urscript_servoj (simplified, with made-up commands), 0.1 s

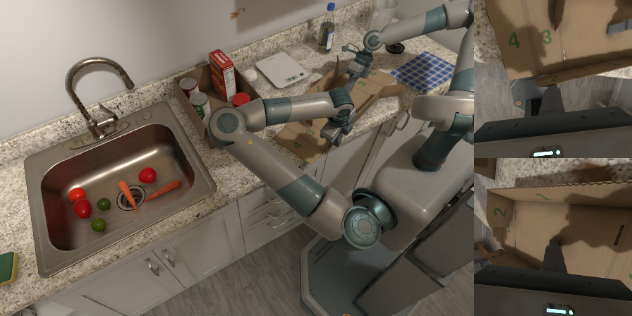R joints -36 123 29 120 139 -51 23, 477 -258 165, -4 52 -86, 7 -85 -52, 0. L joints 111 17 -83 136 -76 72 -54, 330 -43 205, 2 -26 -96, 9 -96 26, 0. Torso joints 566. Base. Camera -27 635 1113, 49 -33 -81, -64 -77 -8
right: servoj([-0.6301, 2.1505, 0.5114, 2.0874, 2.4302, -0.8883, 0.4083])
right: rq_move(255)
left: servoj([1.9314, 0.2953, -1.4438, 2.3678, -1.3204, 1.2650, -0.9391])
left: rq_move(255)
set_torso([0.566])
set_base([0.000, 0.000, 0.0000])

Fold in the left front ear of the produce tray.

right: servoj([-0.6555, 2.1636, 0.4964, 2.0956, 2.4030, -0.8578, 0.4138])
left: servoj([1.8843, 0.3347, -1.4790, 2.2090, -1.3218, 1.3093, -1.1467])
left: rq_move(254)
set_torso([0.565])
set_base([0.000, 0.000, -0.0001])
